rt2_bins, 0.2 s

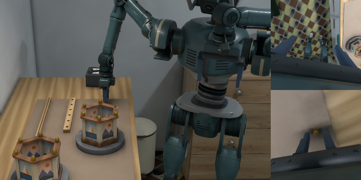R 9 -516 38, 1 0 -100, -96 -26 0, 36. L 486 113 439, 0 0 -100, 0 -100 0, 110. Base. Camera 1663 298 934, -84 -33 -42, -38 93 2

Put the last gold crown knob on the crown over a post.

0 128 128 121 128 128 128 172 128 128 128 128 128 128 0 128 128 128
